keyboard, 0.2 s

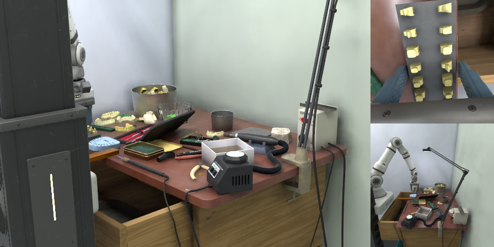R -328 450 1548, 0 100 0, -76 0 -65, 72. Base. Camera 469, -1 27 96, 100 2 0

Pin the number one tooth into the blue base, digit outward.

> r4
